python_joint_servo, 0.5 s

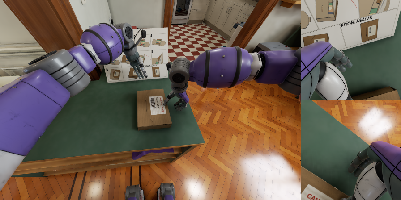R joints 117 39 -107 107 -102 84 -24, 470 -127 42, -3 44 -90, 7 -90 -44, 53, tips 14 12 124, 21 80 125, 4 80 125, -12 81 122. L joints 108 7 -73 38 83 -82 49, 631 7 112, -52 -42 -74, -78 -12 62, 81, tips 15 2 124, 21 -94 126, 4 -95 126, -13 -96 121. Torso joints 402. Base. Camera 170 -4 474, 61 -3 -79, -5 -100 0
right.servo_j([2.038, 0.678, -1.860, 1.872, -1.772, 1.460, -0.421])
right.gripper.move(0.053)
right.move_thumb(0.014, 0.012, 0.124)
right.move_index(0.021, 0.080, 0.125)
right.move_middle(0.004, 0.080, 0.125)
right.move_ring(-0.012, 0.081, 0.122)
left.servo_j([1.893, 0.126, -1.274, 0.661, 1.456, -1.427, 0.855])
left.gripper.move(0.081)
left.move_thumb(0.015, 0.002, 0.124)
left.move_index(0.021, -0.094, 0.126)
left.move_middle(0.004, -0.095, 0.126)
left.move_ring(-0.013, -0.096, 0.121)
torso.move(0.402)
base.move(0.000, 0.000, 0.000)

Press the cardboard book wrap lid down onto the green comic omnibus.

right.servo_j([2.022, 0.633, -1.866, 1.848, -1.775, 1.469, -0.398])
right.gripper.move(0.050)
right.move_thumb(0.018, 0.016, 0.125)
right.move_index(0.021, 0.081, 0.125)
right.move_middle(0.004, 0.079, 0.125)
left.servo_j([1.895, 0.121, -1.272, 0.647, 1.457, -1.427, 0.846])
left.gripper.move(0.082)
left.move_thumb(0.014, 0.001, 0.124)
left.move_ring(-0.013, -0.095, 0.121)
